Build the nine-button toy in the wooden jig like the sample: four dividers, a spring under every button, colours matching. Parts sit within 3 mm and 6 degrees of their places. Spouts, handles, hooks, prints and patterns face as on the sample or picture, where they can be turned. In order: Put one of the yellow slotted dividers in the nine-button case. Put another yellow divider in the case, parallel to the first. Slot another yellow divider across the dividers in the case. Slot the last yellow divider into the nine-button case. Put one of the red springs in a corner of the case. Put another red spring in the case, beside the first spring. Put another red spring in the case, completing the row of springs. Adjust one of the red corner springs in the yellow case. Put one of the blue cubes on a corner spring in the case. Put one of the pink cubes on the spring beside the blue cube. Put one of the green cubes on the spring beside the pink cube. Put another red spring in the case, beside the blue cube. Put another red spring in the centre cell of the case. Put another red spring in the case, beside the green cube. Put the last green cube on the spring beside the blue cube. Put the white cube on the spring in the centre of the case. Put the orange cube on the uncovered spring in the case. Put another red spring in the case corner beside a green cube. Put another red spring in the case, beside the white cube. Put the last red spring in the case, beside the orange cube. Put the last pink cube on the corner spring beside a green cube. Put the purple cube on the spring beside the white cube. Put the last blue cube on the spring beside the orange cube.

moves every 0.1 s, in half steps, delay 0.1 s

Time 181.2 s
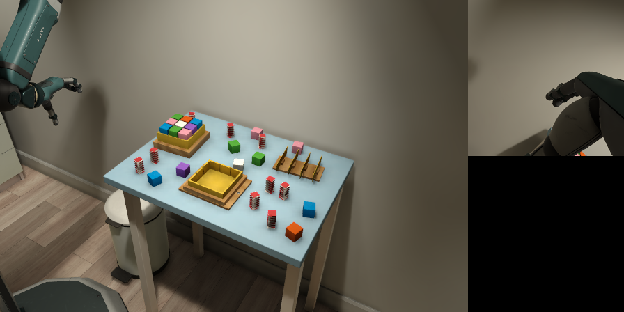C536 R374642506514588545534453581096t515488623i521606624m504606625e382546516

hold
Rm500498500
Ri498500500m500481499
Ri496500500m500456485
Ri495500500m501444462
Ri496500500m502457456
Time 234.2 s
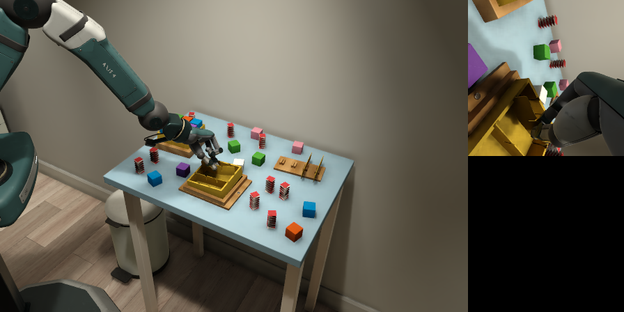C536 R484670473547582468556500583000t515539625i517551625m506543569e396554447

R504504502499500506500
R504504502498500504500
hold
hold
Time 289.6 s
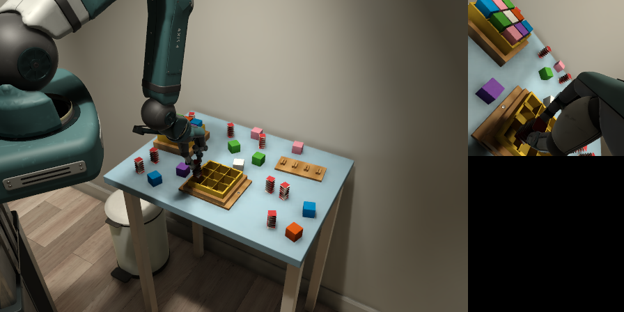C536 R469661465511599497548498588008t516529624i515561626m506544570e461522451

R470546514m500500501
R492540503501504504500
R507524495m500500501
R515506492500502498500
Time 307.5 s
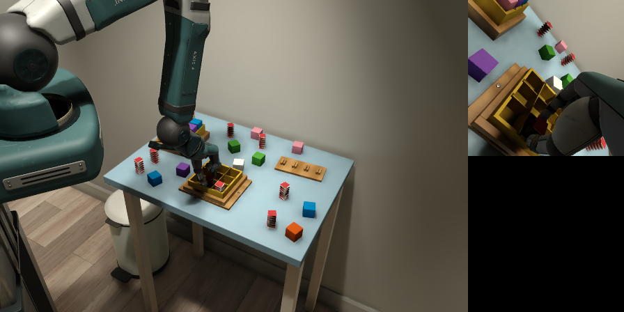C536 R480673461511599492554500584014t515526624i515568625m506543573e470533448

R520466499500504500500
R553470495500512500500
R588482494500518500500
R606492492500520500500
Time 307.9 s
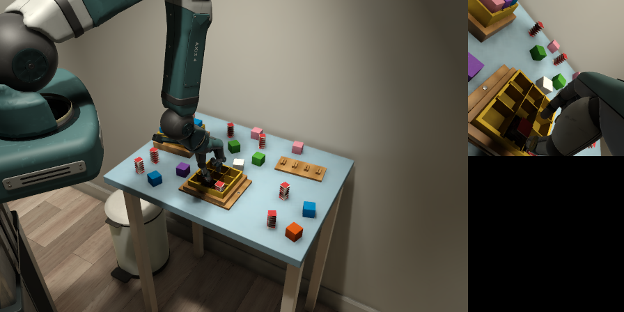C536 R485668461511599492557500582017t515524624i515570625m506544574e471527445

R612494491500520500500
R612496489500520500500
R610496488500518500500
R608496490500516500500
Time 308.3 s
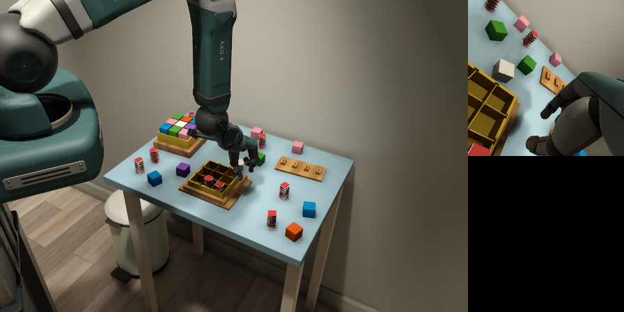C536 R507666460510599490569500573017t515524624i515570625m506544574e478526436

R602496491500514498500
R582496491500510498500
R560496492500506498500
R531498496
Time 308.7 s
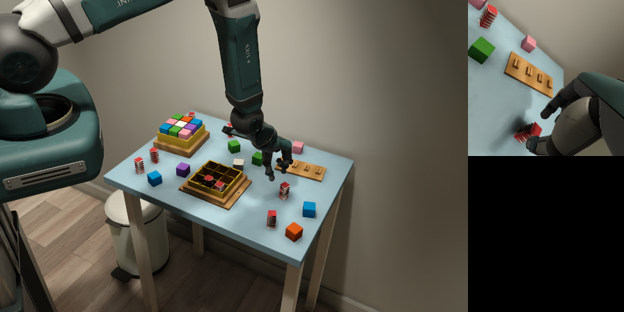C536 R528666458509599490576500565017t515524624i515570625m506544574e483528430

R510500497500502500500
hold
hold
R500514500
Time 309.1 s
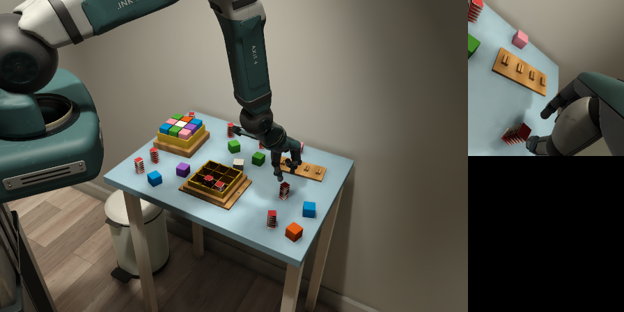C536 R532666457508599489577500564017t515524624i515570625m506544574e484529428

R500528500500498498500
R500534500
R500534500
R500530500
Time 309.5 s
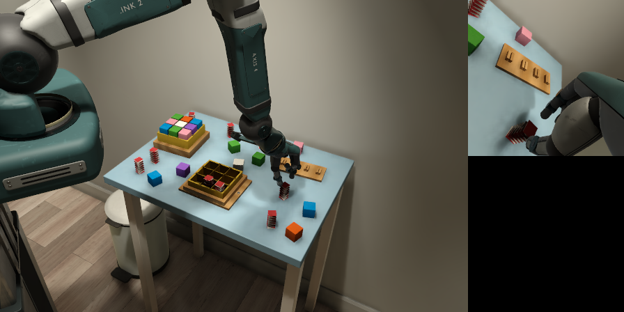C536 R532670457509599489577500564017t515524624i515570625m506544574e486533429

R500522500
R500512500
hold
hold
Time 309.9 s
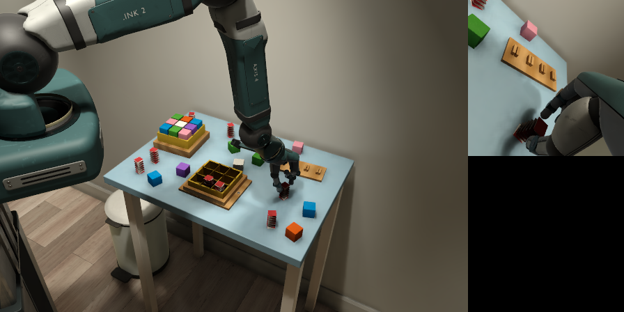C536 R532675457509599489577500564017t515524624i515570625m506544574e487538430

Rt500505500i500496500
hold
Ri500496500
Rt500504500i500496500
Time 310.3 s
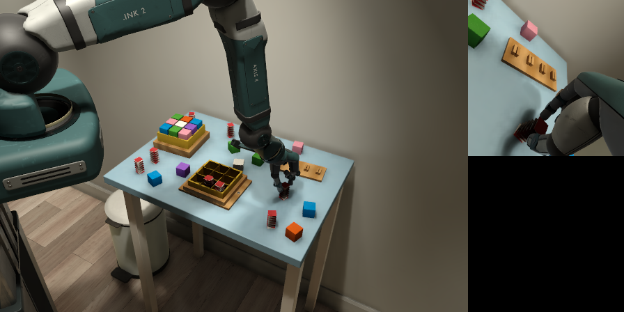C536 R532675457509599489577500564012t515528624i515567625m506544574e487538430

Rt500503500i500496500
Rt500503500i500496500
Rt500503500i500495500
Rt500502499i500497499m500500499
Rt500503499m500500497
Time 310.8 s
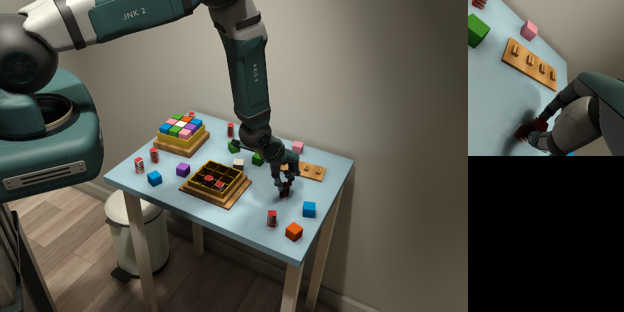C536 R532675457509599489577500564008t515531624i515564626m506544574e487538430

Rt500506499i501495499
Rm500500497
Rt500505499m500500497
hold
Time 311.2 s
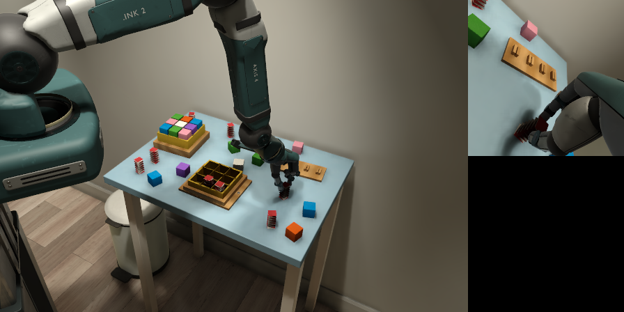C536 R532675457509599489577500564007t515531624i515563626m506544571e487538430

R498496500
R492478501500498500500
R482460502
R451456506500494500500
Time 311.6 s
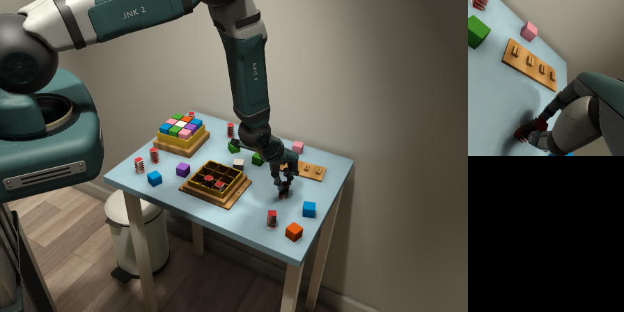C536 R531673458509599489576500565007t515531624i516563626m506544569e486536430

R420460510500490500500
R401468513500488500500
R397474515502486500500
R395478514502484500500
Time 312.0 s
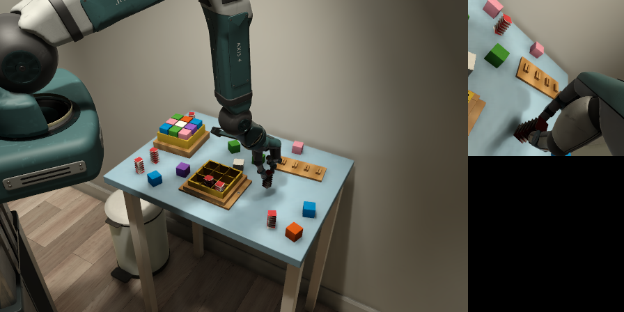C536 R517665459510599490572499569007t515531624i516563626m506544569e480526433

R393478514502484502500
R391478514502482502500
R393480516502480502500
R397484515502480502500
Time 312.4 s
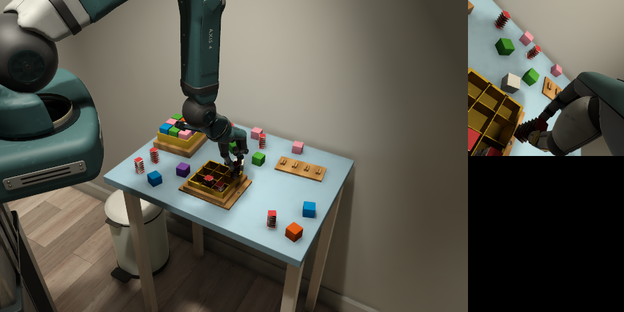C536 R495660462511599493563498578007t515531624i516563626m506544569e472519439

R403488513502480502500
R424500512502484500500
R448510509500488500500
R471510506500494502500
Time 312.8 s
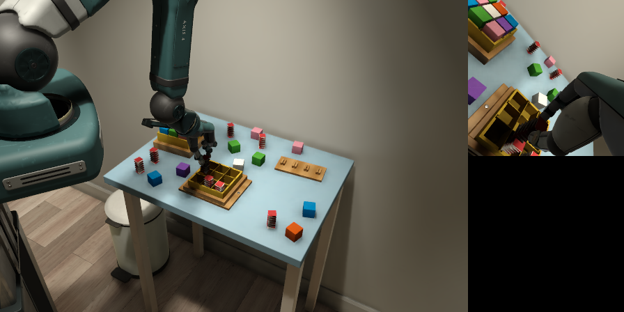C536 R476657464512599496552498585007t515531624i516563626m506544569e463518447

hold
hold
R500500500
R500504500
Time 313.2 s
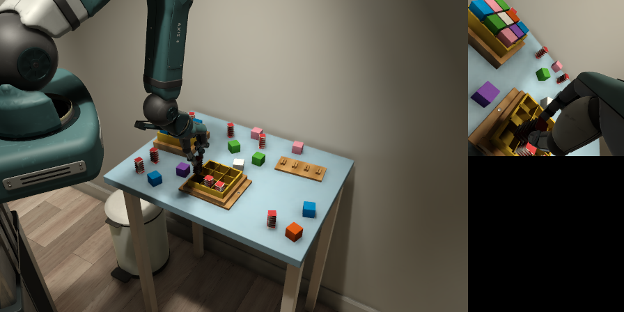C536 R472659465511599496550498587007t515531624i516563626m506544569e462519449

R502518502500502502500
R501534504501504504500
R502548502
R502554500
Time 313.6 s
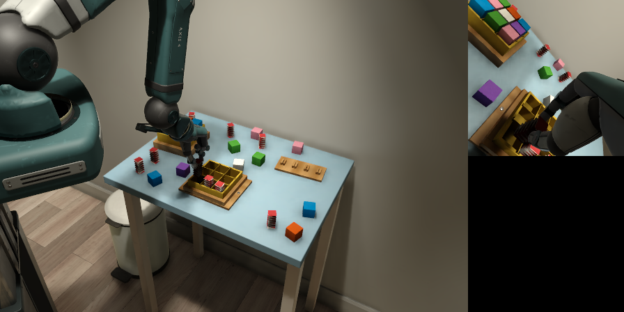C536 R472663465510599496551499586007t515531624i516563626m506544569e463523450

R502546500500500500500
R500534500t501503499i500497499m500500499
R500518500t500501500i500499500
Rt500499500i500501500m500500501
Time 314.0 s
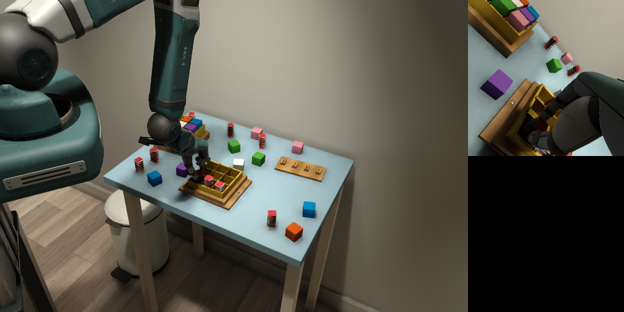C536 R472672465509599496551499586007t515531624i516563626m506544569e465533453

Rt500497500i500503500m500500501
Rt500496500i500505500
Ri500504500
Rm500500501
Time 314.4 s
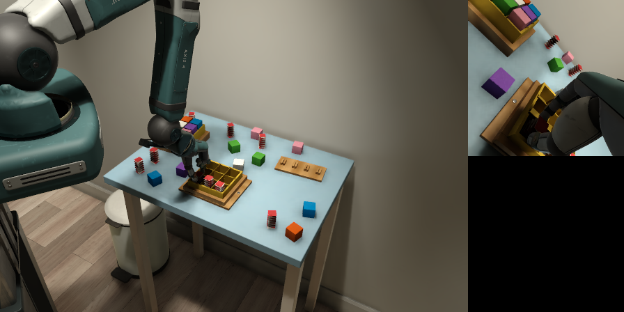C536 R472673466510599496551499586011t515528624i516565626m506544570e465534453

Rm500500502
Ri499500500
Rm500500502
Rm500500502
Ri500499499m500500502
Rm500500502
R500496500t500501500i500498500
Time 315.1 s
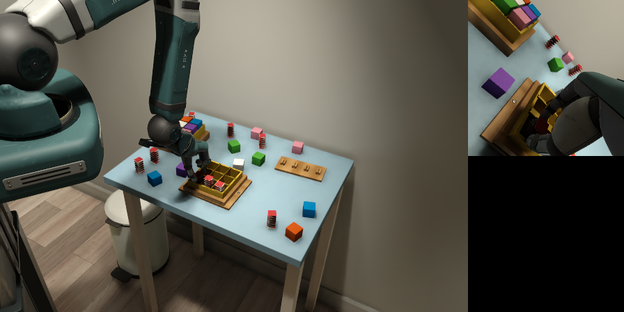C536 R472673466510599496551499586014t515526624i515568626m506544573e465534453

R500482498i500499500
R505470495
R524466483497500494500
R542472469493498489500
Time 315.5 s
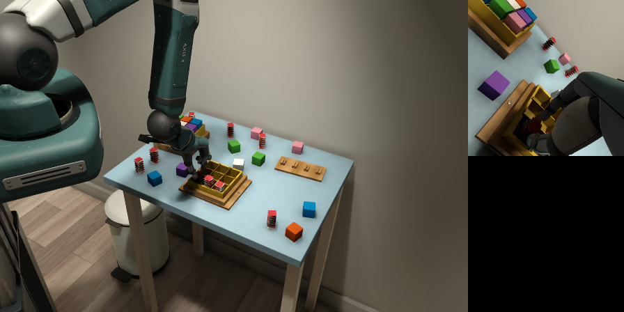C536 R473669465510599495551499586013t515527624i515566625m507544574e465530452

R553478463490494487500
R551482464490494485500
R542486469492496487500
R531492476493496491500
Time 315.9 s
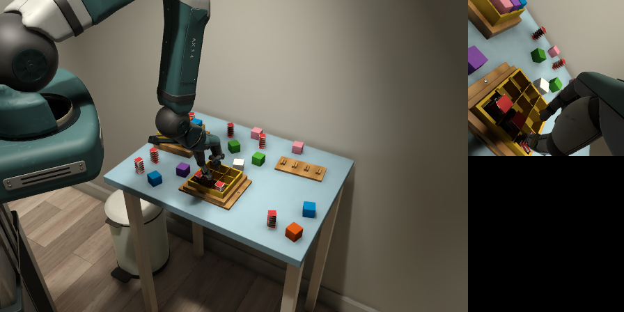C536 R484664458520597490548499587013t515527624i515566625m507544574e470525445

R520496487495498495500
hold
hold
hold
R500514498t500499500i500501500
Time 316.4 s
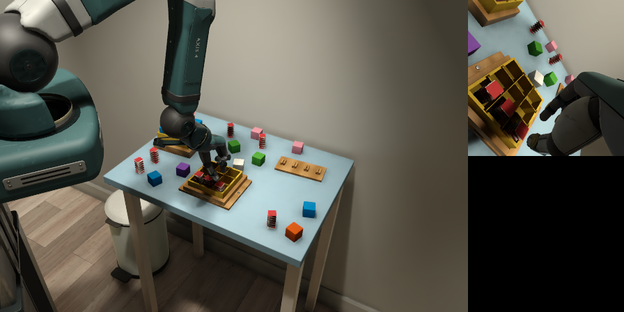C536 R487663455523596487547500588013t515527624i515566625m507544574e472524442

R500528498
R500534500502502500500
R500534500
R500530500
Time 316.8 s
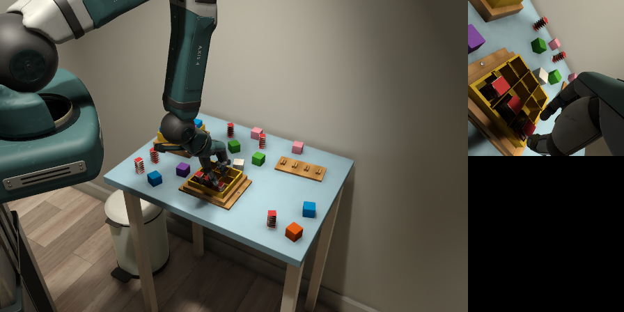C536 R487668455523596488548500588014t515527624i515567625m507544574e474529443

R500522500
R500510500
R500504500
hold
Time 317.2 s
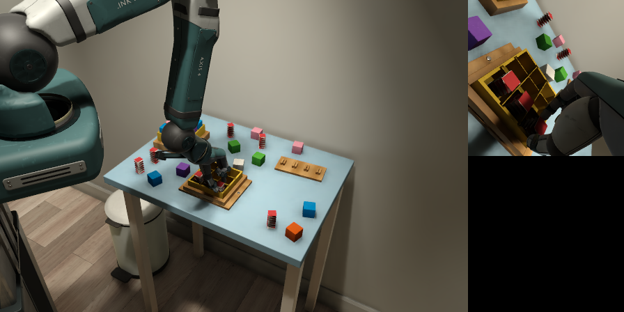C536 R487673455523597488548500588014t515526624i515567625m506544574e475534444

Rt500505500i500495500
hold
Rt500505500i500495500
Rt500505500i500495500
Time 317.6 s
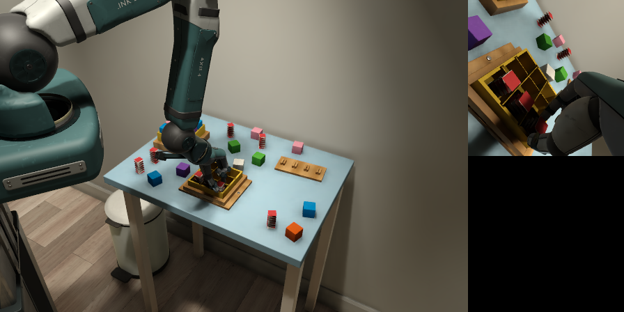C536 R487673455523597488548500588009t515529625i515564625m506544574e475534444

Rt500503499i500497499
Rt501504499i501496499m500500497
Rt500506498i501494498
Rm500500497
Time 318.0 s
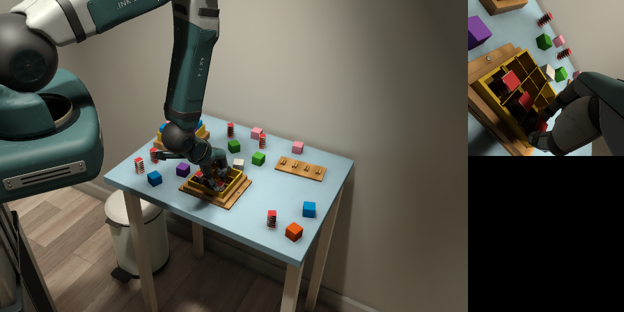C536 R487673455523597488548499588008t515531625i515563626m507544573e475534444

Rt500506499m500500497
hold
hold
R500496500
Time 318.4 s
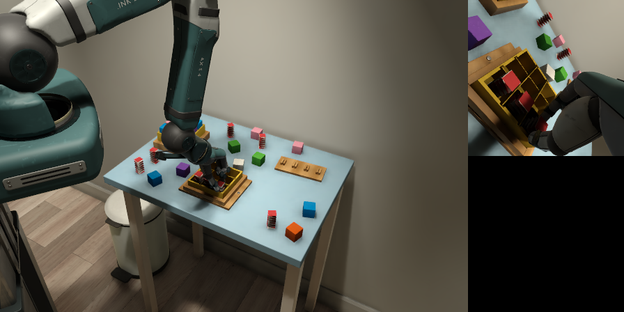C536 R487673455523597488548499588007t515531625i515563625m507544569e475534444

hold
R500496500
hold
hold
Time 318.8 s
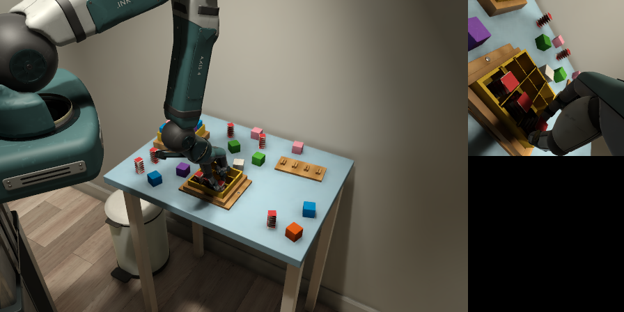C536 R487672455523597488548499588007t515531625i515563625m507544569e475533444

hold
R503504504502502502500
R505508509504506503500t501504499i501496499m500500499
R503506506t500501500i500499500
Rt500499500i500501500m500500501
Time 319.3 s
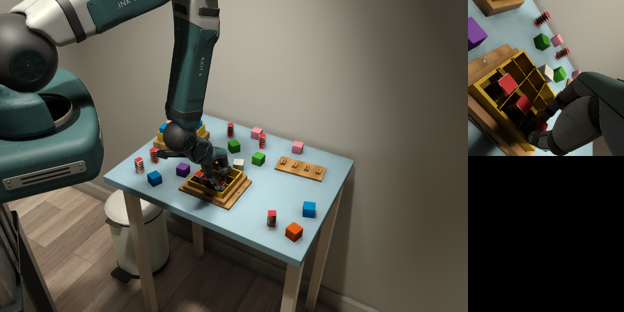C536 R488673456522597489550499586007t515531625i516563626m507544569e475534444

Rt500497500i500503500m500500501
Rt500495500i500504500
Rt500496500i500504500
Ri500502500
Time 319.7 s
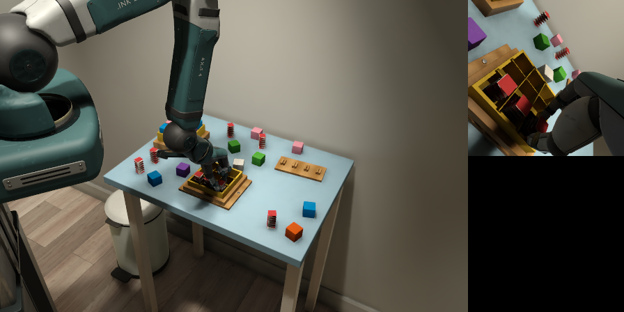C536 R488673456522597489550499586012t515528625i516566626m507544570e475534444

Rt500498500
Rt500499500m500500502
Rt500500499
hold
Rm499500502
Rt500501500
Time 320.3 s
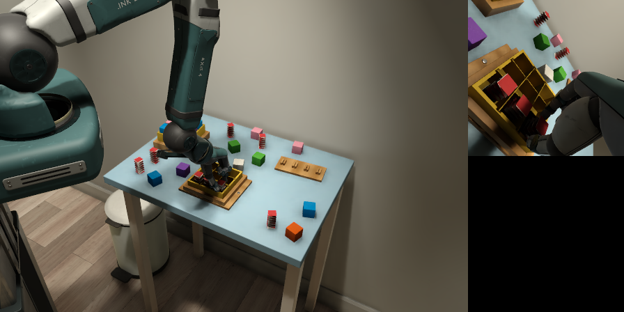C536 R488673456522597489550499586015t515526624i516567626m507544572e475534444

R500498500m500500502
R500484500m500500502
R500468500
R500458500
R500458500
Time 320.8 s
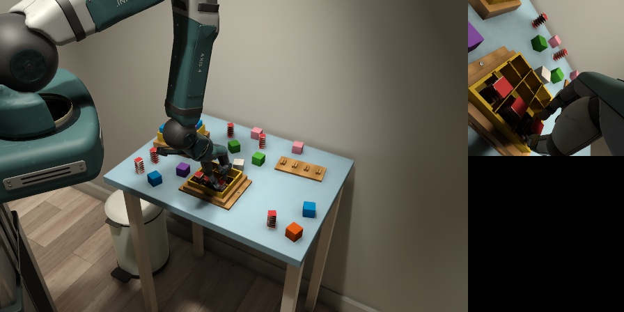C536 R488670456522597489550499586014t515527624i516567626m506544574e474531444

R500474500
R500490500
hold
hold
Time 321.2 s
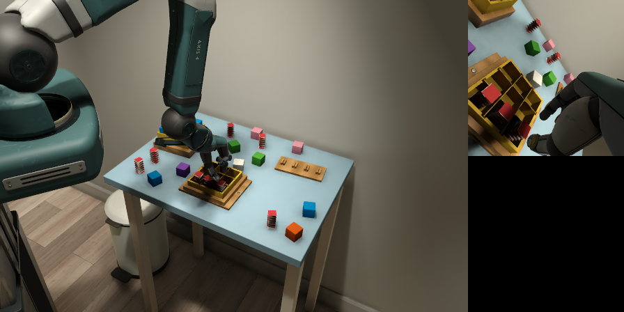C536 R488664456522597489550499586014t515527624i516567626m506544574e473525442

R519502492505514505500t500494500i499506500
R538502485511528508500t500492500i499507500
R549502480513534510500
R549502480513534510500
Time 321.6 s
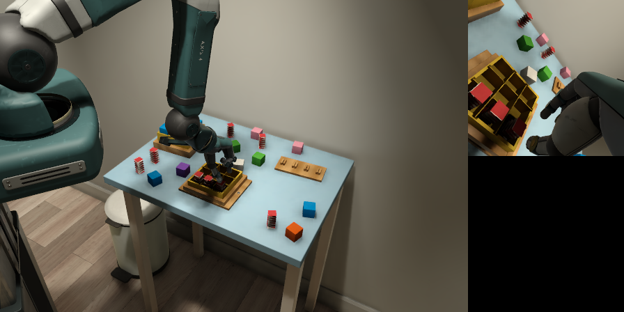C536 R491664455518598491559497581020t515523624i515572626m506544574e475525440

R549502480515534508500
R549502478515534508500
R552502477515534508500
R552502477515534508500
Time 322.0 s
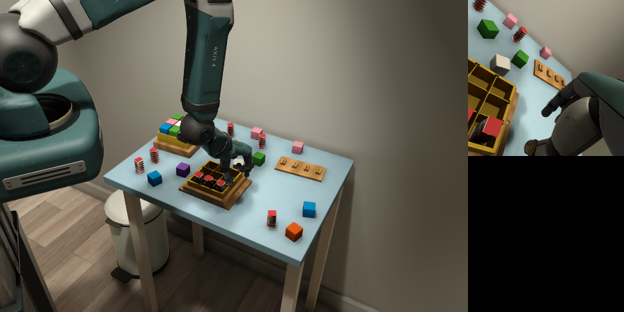C536 R501665452509600498577494563025t515519624i515574626m506544574e480526434

R552502477515534508500
R552502477515532508500
R554502475517534506500
R552502475517534506500
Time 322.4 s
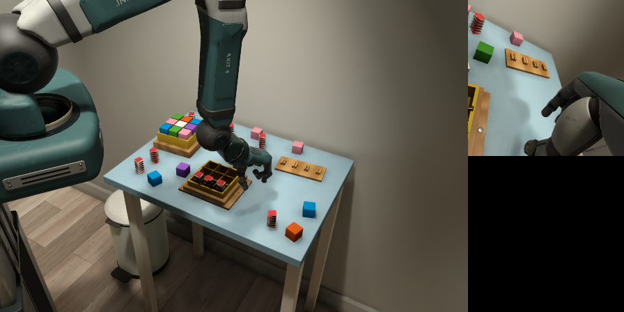C536 R512665447504600508591493542025t515519624i515574626m506544574e484527427

R552502475517532506500
R554502475517532506500
R554504475517532506500
R552504475520532505500
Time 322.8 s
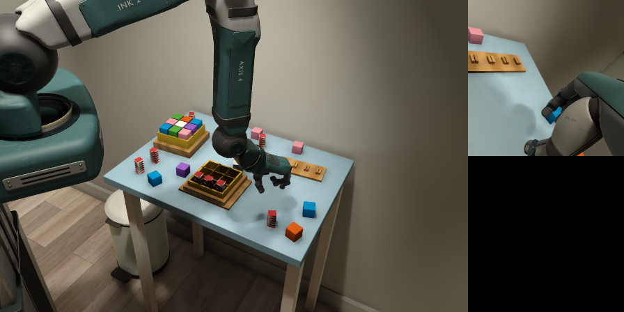C536 R523666443502598520598494518025t515519624i515574626m506544574e488529421

R554502475520532505500
R554502473520532505500
R550502474518530504500
R543504478516526504500
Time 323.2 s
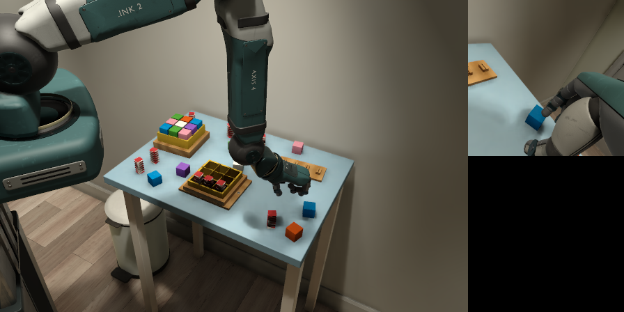C536 R534666439505594533600498493025t515519624i515574626m506544574e491531416

R526502485510516501500
R509500493
hold
hold
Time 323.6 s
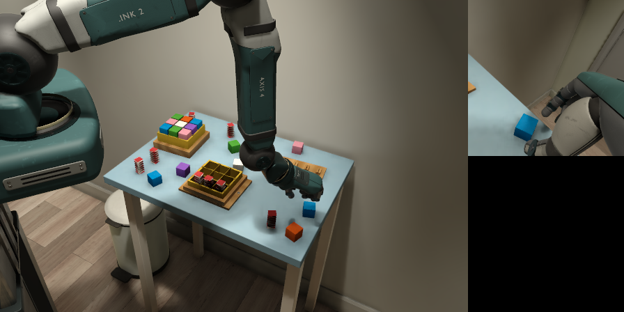C536 R540667436507592540598500481025t515519624i515574626m506544574e492533413

R511508506
R523520511498498500500
R528530516
R530534518500498500500
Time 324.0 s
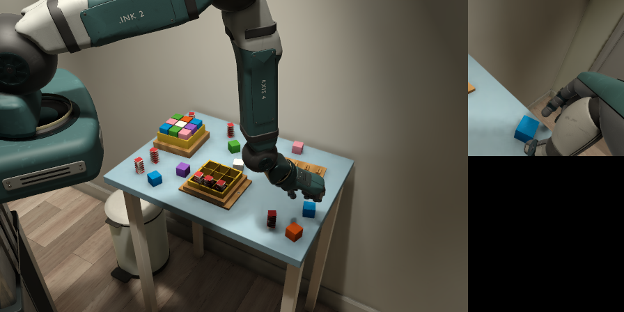C536 R542669437507592539598500482025t515519624i515574626m506544574e493535413

R522538513500498500500
R513538508
R506532503
R502524500
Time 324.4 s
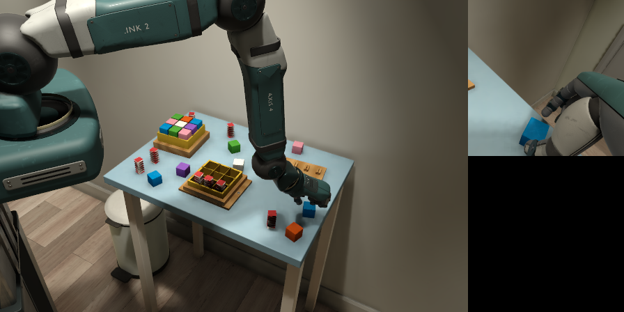C536 R547676440506592539599500483025t515519624i515574626m506544574e494544415

hold
hold
hold
Rt500505500i500494500
hold
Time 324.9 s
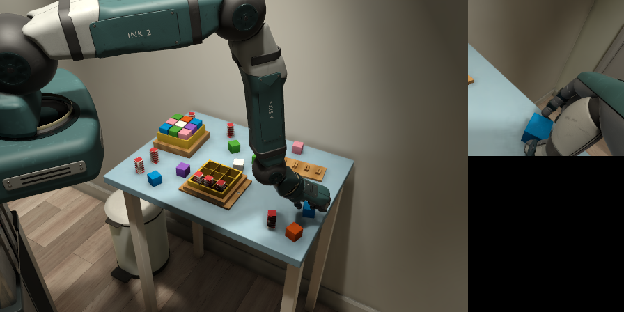C536 R547680440507592539599500483025t515519624i515574626m506544574e495547415

Rt500505500i500493499
Rt500504500i500493499
Rt500504500i500494500
Rt501500500i500499500
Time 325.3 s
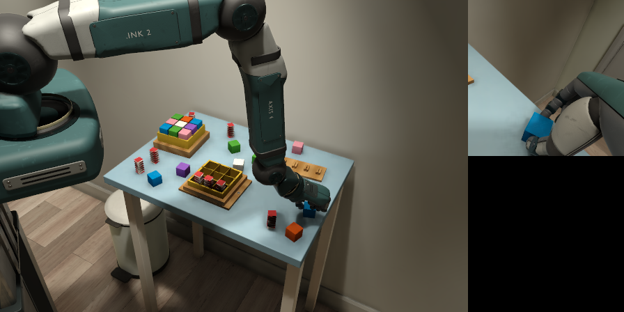C536 R547679440507592539599500483017t515524624i515568625m506544574e495547415

Rt501503499i501498499m500500498
Rm500500497
Rt500506499i500495499
Rm500500497
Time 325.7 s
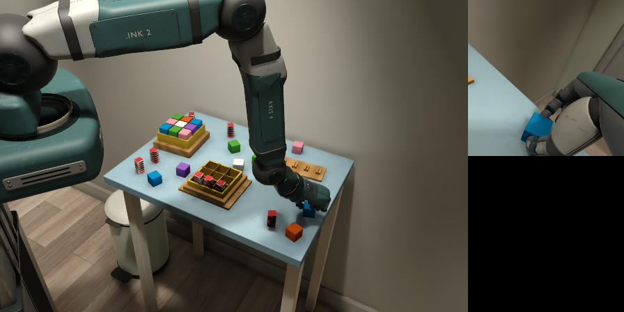C536 R547679440507592539599500483016t515524624i516567625m506544573e495547415

Rm500500497
hold
Rm500500498
R500500500494494501500
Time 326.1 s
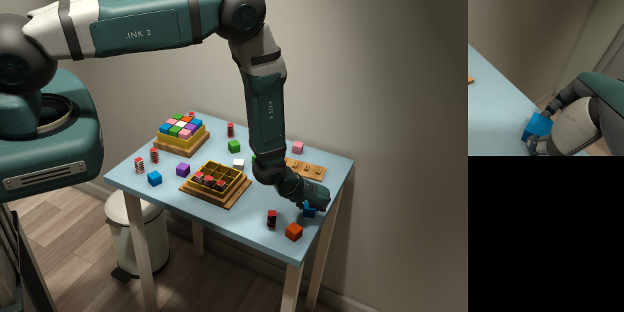C536 R547679440507592539599500483015t515525624i515566625m506544569e495547415

R502500502484484502500
R503500504478476501500
R501500506476472501500
R501500506476472501500
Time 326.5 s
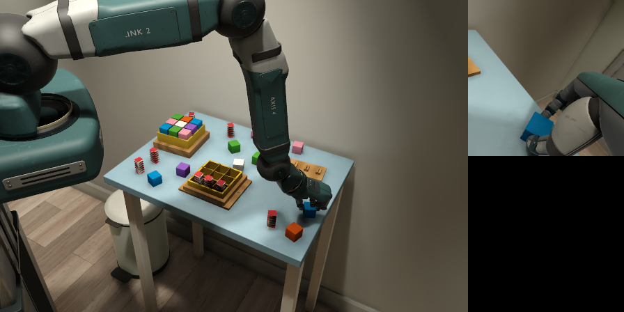C536 R547680440502596529600500496015t515525624i515566625m506544568e495546415

R501500504478472499500
R501500504478470497500
R499500504478470497500
R499500504478470497500
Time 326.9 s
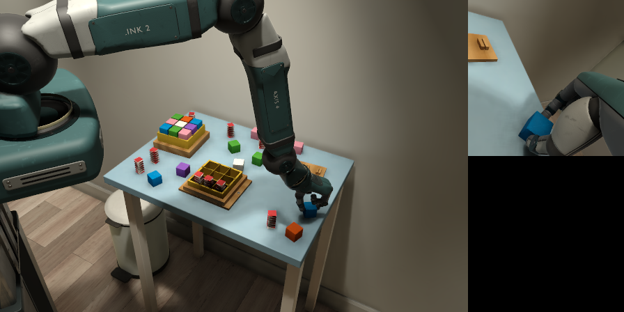C536 R547680441498599512599500517015t516525624i515566625m506544568e494545416

R499500504480470495500
R499502506481470493500
R497502506481470493500
R497502504481470491500t499504499i501495499
